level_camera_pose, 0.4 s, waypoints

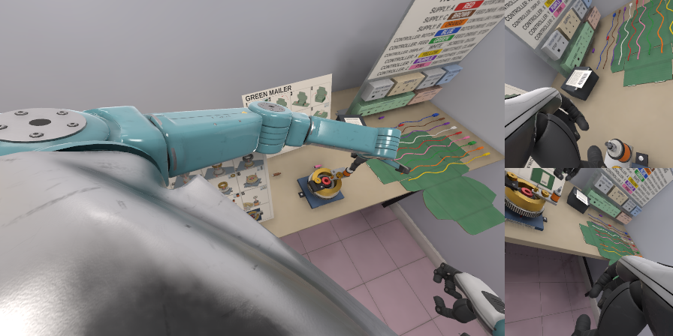R 449 512 -37, 0 100 0, 46 0 89, 16, tips 16 25 107, 17 69 107, 6 43 74. L 364 509 341, -1 100 -3, -45 -3 -89, 15, tips 17 -26 107, 17 -68 108, 6 -43 74. Base. Head 39 58. Camera 674, 0 85 53, 100 0 0
R612628241500600500546500589016t500500500i500500500m500500500 L591627335499600497455497411015t500500500i500500500m500500500 B500500500 E500500

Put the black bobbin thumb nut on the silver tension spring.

Ri501499500 L575605363499600498425498434021t500504499i500496499
